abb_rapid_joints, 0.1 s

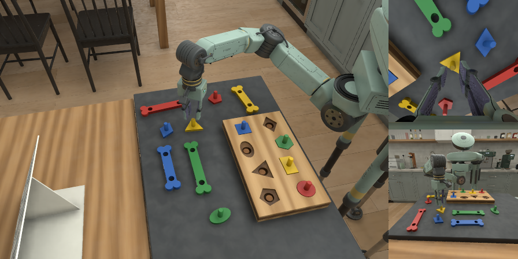R joints 40 106 -75 93 -72 103 -24, 729 76 72, 0 0 -100, 99 -16 0, 27. Torso joints 455. Base. Camera 555 789 822, 15 -64 -75, -98 -22 -1
MoveAbsJ [40.2,106.4,-75.2,92.6,-72.4,103.5,-24.2], vmax, fine, tool0;
g_MoveTo 27.0;
Set_torso [455.3];
Set_base [0.0,0.0,0.0];

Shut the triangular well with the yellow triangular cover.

MoveAbsJ [40.4,106.5,-75.3,93.1,-72.3,103.0,-23.9], vmax, fine, tool0;
Set_base [-0.1,-0.1,0.0];
